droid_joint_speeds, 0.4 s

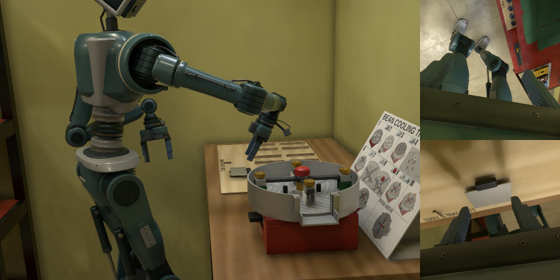R joints 63 38 -80 78 -83 89 69, 434 -179 82, -41 24 -88, -52 -86 1, 66. L joints -22 14 -12 135 22 -105 50, 227 156 37, 0 -24 -97, 44 -87 22, 110. Torso joints 485. Base. Camera -527 -1516 549, 50 83 -24, 85 -52 -5

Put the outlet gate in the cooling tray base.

[-0.11, -0.35, 0.06, -0.93, 0.38, 0.34, -0.59, 0.54, 0.00, 0.00, 0.00, 0.00, 0.00, 0.00, 0.00, 0.00, 0.000, 0.000, 0.000, 0.000]
